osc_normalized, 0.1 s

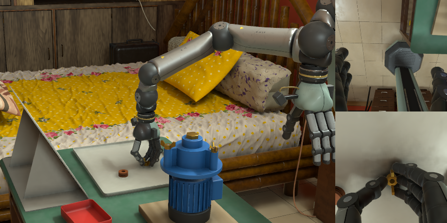R 565 -507 24, -1 -1 -100, -97 -25 1, 13, tips 0 -14 144, 23 11 145, 0 16 147, -23 9 145. L 449 212 338, 0 0 -100, 0 -100 0, 126, tips 0 76 145, 23 -74 147, 0 -74 147, -23 -74 147. Base. Camera 1162 1165 781, -36 -88 -31, -93 37 2

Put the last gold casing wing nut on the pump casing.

[0.000, 0.001, 0.042, 0.000, 0.000, 0.000, 1.00, 0.000, 0.000, 0.000, 0.000, 0.000, 0.000, 0.000, -0.012, -0.005, 0.000, 0.000, 0.000, 0.000, 0.000, 0.000, 0.000, 0.000, 0.000, -1.00, 0.000, 0.000, 0.000, 0.000, 0.000, 0.000, 0.000, 0.000, 0.000, 0.000, 0.000, 0.000, 0.000, 0.000, 0.000]
